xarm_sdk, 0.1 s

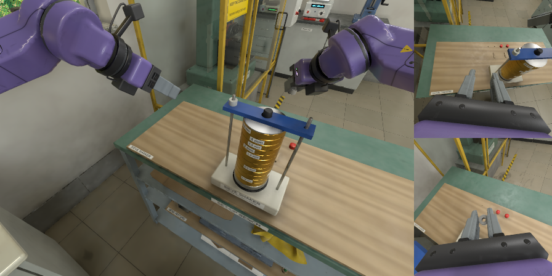R 640 -140 1180, 69 17 -70, 24 -97 0, 21. L 508 174 1214, 58 -41 -71, -58 -82 0, 36. Base. Camera 132 14 1434, 71 12 -69, 17 -99 0
right.set_servo_cartesian([639.5, -140.2, 1179.9, 180.0, -45.5, 13.8])
right.set_gripper_position(189)
left.set_servo_cartesian([508.3, 173.6, 1213.7, 180.0, -45.0, -35.2])
left.set_gripper_position(322)
base.move(0.0, 0.0, 0.0)

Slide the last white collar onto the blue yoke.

right.set_servo_cartesian([570.6, -145.2, 1209.8, 180.0, -45.0, 8.8])
right.set_gripper_position(0)
left.set_servo_cartesian([507.9, 173.8, 1213.7, 180.1, -44.9, -35.2])
